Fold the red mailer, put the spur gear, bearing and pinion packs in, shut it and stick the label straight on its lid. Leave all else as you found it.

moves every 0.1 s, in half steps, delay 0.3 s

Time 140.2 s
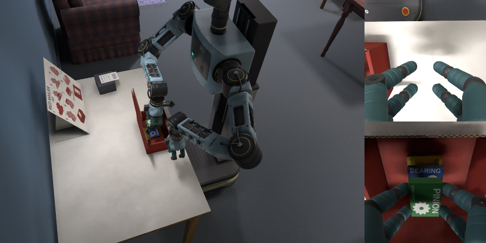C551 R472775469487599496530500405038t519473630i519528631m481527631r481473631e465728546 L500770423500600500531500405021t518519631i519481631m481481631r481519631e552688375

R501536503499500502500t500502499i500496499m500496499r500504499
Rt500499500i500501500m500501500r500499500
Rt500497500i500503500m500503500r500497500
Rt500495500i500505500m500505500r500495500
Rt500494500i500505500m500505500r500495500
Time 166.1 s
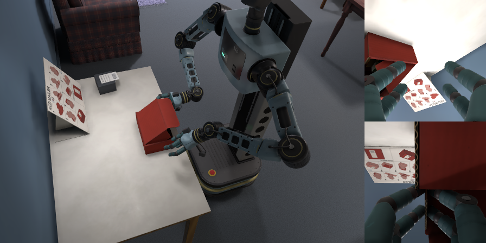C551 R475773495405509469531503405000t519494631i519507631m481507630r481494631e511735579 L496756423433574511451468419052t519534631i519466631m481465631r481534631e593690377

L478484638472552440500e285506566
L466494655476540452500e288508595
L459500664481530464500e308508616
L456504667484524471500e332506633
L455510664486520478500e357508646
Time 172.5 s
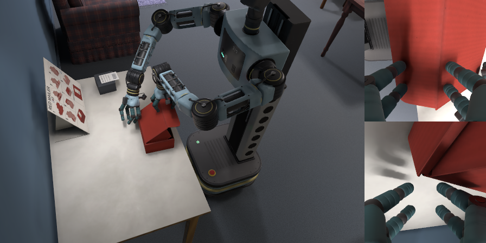C551 R442783479484586451572476435030t519477631i519523631m481523631r481477631e482698565 L486759482505600502404505473053t518535632i519466631m481465631r481535631e525695418

L501516498490500537500
L496518499490500537500
L492518497491500533500m500501500
L487518495493502525500
L483518494r500500499
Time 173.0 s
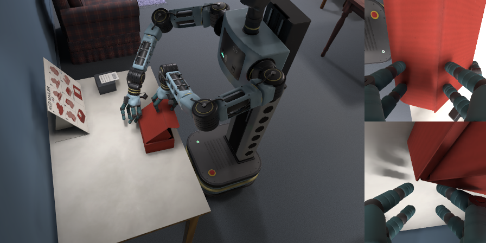C551 R442783480483586451572476434029t519477631i519523631m481523631r481477631e482697566 L485761482488599496404488473053t518534631i519465631m481465631r481534631e525694416

L475518492500500506500m500502500
L472518490501500496500i500502500
L465518490505500487500m500503500
L463518490506500477500i500503500m500504499
L461518489508500469500
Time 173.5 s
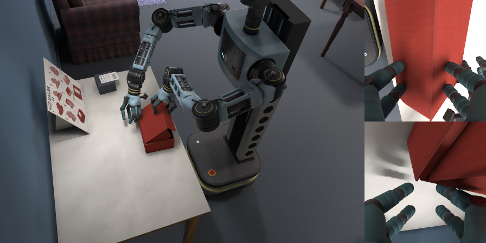C551 R443783480483586451572476434029t519477631i519522631m481523631r481477631e482697566 L482764481476597493407475474054t518534631i519464631m481464631r481534631e525695416

Ri500502500 L464516488509500467500i500504500m500505499
L474512491508500475500m500505500r500500501
L485506495505500485500i500505500
Lm500506500
Li500505500
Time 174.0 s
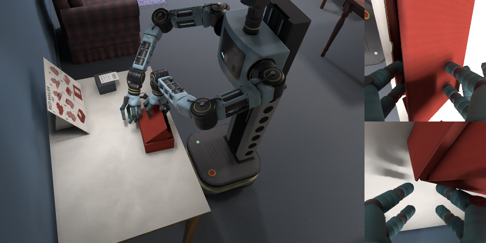C551 R443783480483586451572476434029t519477631i519522631m481523631r481477631e482697566 L475768479493600497404493474055t518534631i519463631m481464631r481534630e524697420

Ri500502501 Li500506500
Lm500506500
Lr500501500
hold
Ri500502500
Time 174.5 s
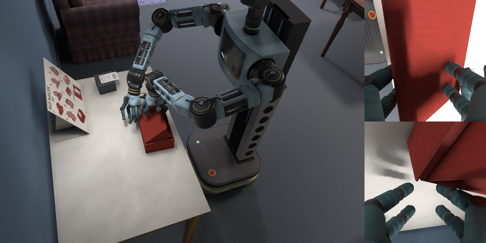C551 R443783480483586451572476434029t519477631i519523631m481523631r481477631e482697566 L474768479498600499404498474053t518534631i519465631m481465631r481534631e524698422

hold
L503502499500500506500i500504499
L510510501496498518500e505494487
L520516505492498529500
L525522507490498537500
Ri500503500 L529524508488500540500t501500500m500503500
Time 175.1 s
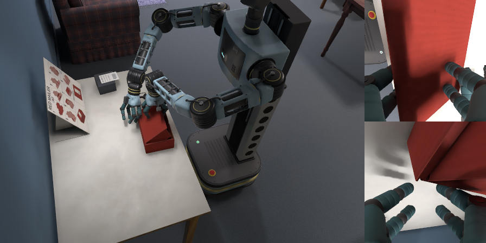C551 R442783480483586451572476434029t519477631i519523631m481523631r481477631e482697566 L474768479497600499404497474052t518534631i519466631m481466631r481535631e524698422

L533526509488500540500i500502500m500502500
L532524511492500531500t501500501i500499501m500499500r500500499
L529520508499500508500i500498501
Ri500501500 L523516506505500485500t500499500m500498500r500498500
L520514505511500468500t500500499i500501500m500501500r500499500
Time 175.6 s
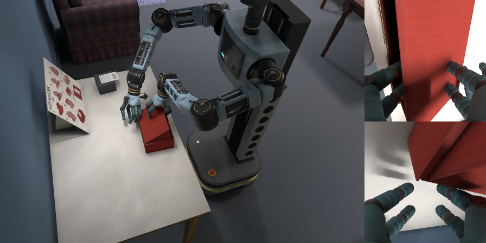C551 R442783480484586451572476434030t519477631i519523631m481523631r481477631e482697566 L477772480475596492407473474053t519537631i519468630m481468631r481537631e525698419

Ri500499500 L516516503512500458500t500494499i500510499m500510499r500491500
Ri500498500 L514518503514500454500i500512498m500512498r500489499
L511520504512500458500i500511499r500488500
L509520503511500468500t500491500i500511498m500511498r500487500
L509520503t500489500i500512498m500512498r500484500
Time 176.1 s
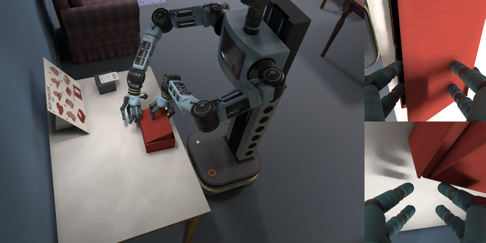C551 R443783480483586451572476434032t519477631i519525631m481523631r481477631e482697566 L481775481480598494406479474061t519542631i519464632m481464631r481541631e525699419

L508520503505500485500i500514497m500514497r500482499
Lt500486500i500515497m500515497r500480499
Lt500485500i500517497m500517497r500479499
Lt500484499i500518496m500518496r500477498
Lt500483499i500519496m500520496r500476498
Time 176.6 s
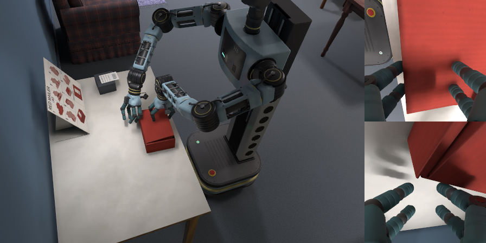C551 R443782480483586451572476434030t519477631i519523631m481523631r481477631e482697566 L482776482494600499404494473061t519544630i519466632m481466631r481543630e525701420

Li500521495m500521495r500475497
Lt500482499i500522494m500523495r500474497
Lt499481499i500524494m500524494r500472497
Lt499480498i500525493m500525493r500471496
hold
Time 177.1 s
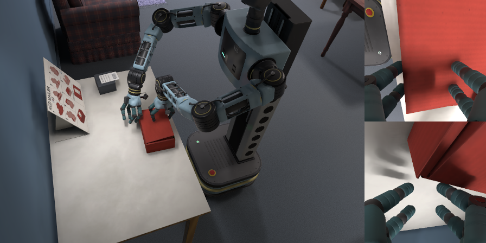C551 R443783480483586451572476434030t519477631i519523631m481523631r481477631e482697566 L482776482493600498404493473061t519543630i519466632m481466631r481543630e525701420

hold
hold
Lt500484500i500520495m500520495r500475498
L506512500t500487500i500517496m500517496r500478498
L503504499503502484500t500496502i500502500m500503500r500491501
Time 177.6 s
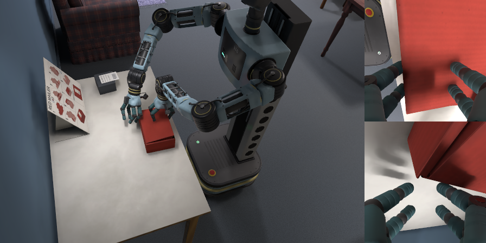C551 R443782480483586451572476434030t519477631i519523631m481523631r481477631e482697566 L482776482493600498404493473057t519541630i519468631m481467631r481542630e525701420

L501496498t500508502i500485501m500486501r500506502
R500500500 L499492497t500512501i500480500m500480500r500511501
L498490499505502487500t500514500i500480498m500480498r500513500
L504488501i500488498m500488498r500512499
L508488501t500502500i500495499m500495499r500507499
L512492502r500501500
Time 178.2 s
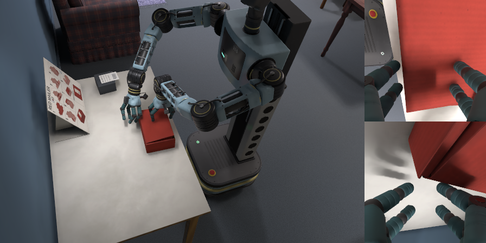C551 R443783480483586451572476434030t519477631i519523631m481523631r481477631e482697566 L482776481497600499404497473079t519549632i519454632m481454632r481547632e525701421

L510498501r500498500
L510500501t500499500i500501500m500501500
L510500501
L510500501
L510500501
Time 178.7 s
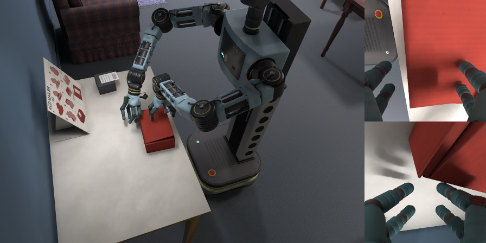C551 R443783480483586451572476434030t519477631i519523631m481523631r481477631e482697566 L483774482500600500404500474091t519554631i519446631m481446631r481554631e525701420

hold
hold
L502498501
hold
hold
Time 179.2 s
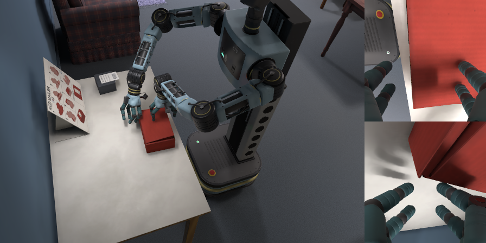C551 R443783480483586451572476434030t519477631i519523631m481523631r481477631e482697566 L485774482500600500404500474090t519553631i519447631m481447631r481553631e525701420

L520492505e500492494
L537488508e502490488
L553488512
L555494512
L543506510
L527516507
L514522503
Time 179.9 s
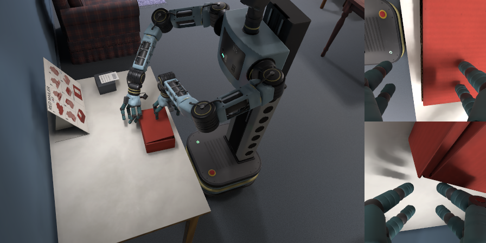C551 R443783480483586451572476434030t519477631i519523631m481523631r481477631e482697566 L490773484500600500404500474090t519553631i519447631m481447631r481553631e526700419

L506522500
L504522499
L502518501
L502516501
L502514501
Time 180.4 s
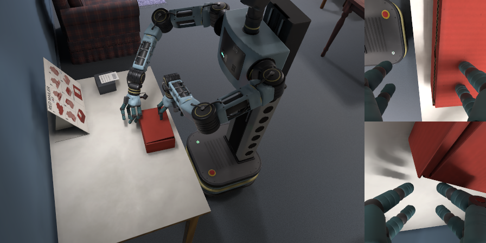C551 R443783480483586451572476434030t519477631i519523631m481523631r481477631e482697566 L494776485500600500404500474090t519553631i519447631m481447631r481553631e526701418

L503510499r500499501
Lt500499500
hold
hold
R493474508 L499480496500500500500t500488500i500512500m500513500r500488500
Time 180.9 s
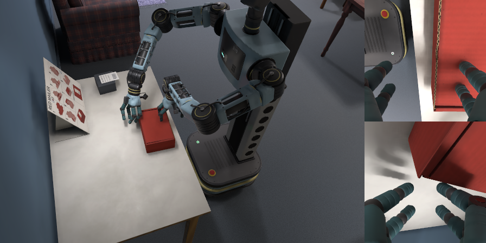C551 R443783480483586451572476434030t519477631i519523631m481523631r481477631e482697566 L494778485500600500404500474091t519554631i519447631m481447631r481554631e526703419

R486448516 L496460492
R481430523502498505500t500505499i500494499m500494499r500506499 L488452479t500488500i500512500m500513500r500489500
R483432526506494515500t500502500i500498500m500498500r500502500 L482460466499500502500t500488500i500512500m500512500r500489500
R488454530515488530500t500506498i500492498m500492498r500508498 L474472453499500504500t500488500i500512500m500512500r500488500
R492476535522482546500t500499501i500501501m500501501r500499501 L470480445t500488500i500512500m500512500r500489500
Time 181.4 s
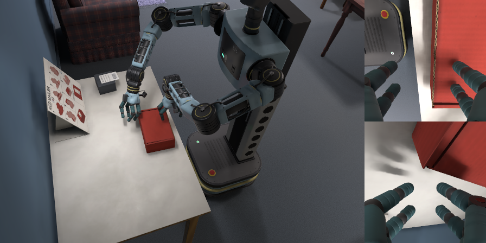C551 R441779481483586451572476434030t519477631i519523631m481523631r481477631e482696567 L494775484499600500404499474071t519543631i519456631m481457631r481545631e527702418

R498494544529478558500 L469482443498500506500t500488500i500512500m500512500r500488500
R499502552531476565500t500498501i500503501r500497501 L468484445t500488500i500512500m500512500r500488500
R499508565530476567500t500499500 L468484445498500506500t500489500i500512500m500512500r500488500
R497508577532474568500 L468484445498500506500t500495500i500505500m500505500r500488500
R495510589532474568500 L470484445498500506500t500496500i500505500m500505500r500494500
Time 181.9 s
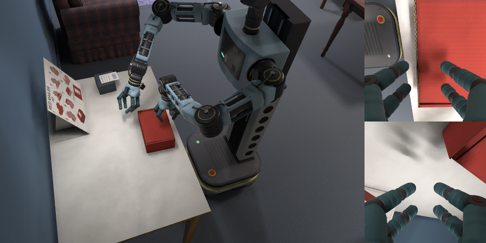C551 R438772488466585459580504441024t519479631i519520631m481520631r481480631e482689573 L488770475497600499404497474038t519526631i519472631m481473631r481530631e528698412

R493512601532474568500e529524563 L471484444i500502499m500502499r500498499
R489514613531474570500e536528567 L470484445498500506500t500493498i500511497m500510497r500491497
R486518626531474570500e543528572 L468484445t500499500i500503500m500502500r500498500
R484522638531474570500e552530577 L468484445498500506500t500496498i500507498m500506498r500492498
R481524650531474570500e562538578 L468486445498498506500t500503501i500498501m500497501r500502501
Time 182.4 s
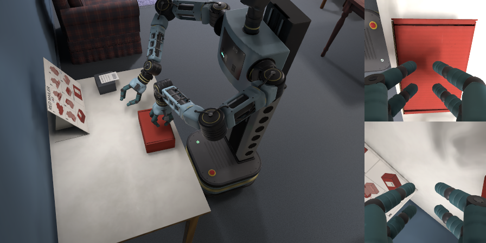C551 R436774505437570468577551461026t519479631i519521631m481521631r481479631e485691583 L482767464494600498404494474020t519517631i519481631m481482631r481519631e531695407

R474530662531476570500 L468486445498500506500m500498501
R470534676534476569500 L469486443498500506500t500503501e510484484
R463538688534474569500e548540538 L469484443498500506500i500498501
R462538686533474564500 L470484445
R474528637524480546500 L479488461
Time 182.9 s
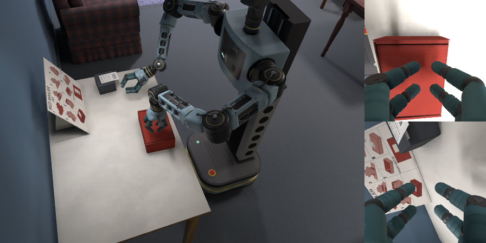C551 R431778534415542467548587486026t519479631i519521631m481521631r481479631e496698598 L475764453491600497404490474015t519516631i519485630m481484630r481515631e533693403

R490516579 L489492477499500502500
R499504529506494513500
hold
hold
hold
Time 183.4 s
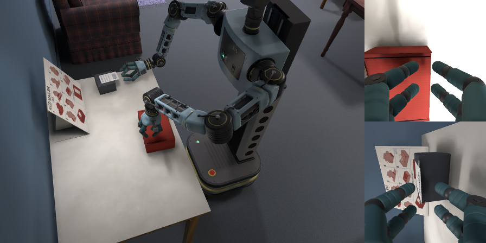C551 R425784562410518460517598506026t519479631i519521631m481521631r481479631e502704603 L470762445489599497404488474017t519517631i519483631m481484631r481516631e535691400

R480498489500502500500
R460496480
R448496474 L503500499
R449496476
R466496482
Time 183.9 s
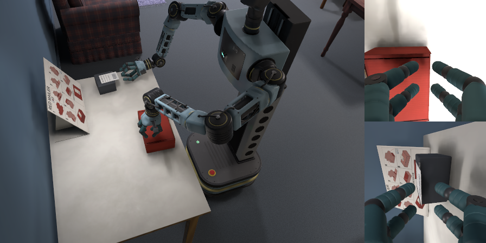C551 R424784562410517460516599507026t519479631i519521631m481521631r481479631e502705602 L470762445488599497404488474017t519517631i519483631m481484631r481516631e535691400

R482498490
hold
Rt500505500i500495500m500495500r500505500
hold
Rt500505500i500495500m500495500r500505500
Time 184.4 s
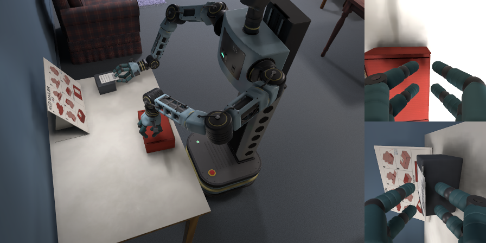C551 R416783558410517460516599507026t519479631i519521631m481521631r481479631e499707598 L470762445488599497404488474017t519517631i519483631m481484631r481516631e535691400

Rt500505500i500495500m500495500r500505500
Rt500505500i500495500m500495500r500505500
Rt500505500i500495500m500495500r500505500
Rt500505500i500495500m500495500r500505500
Rt500505500i500495500m500495500r500505500
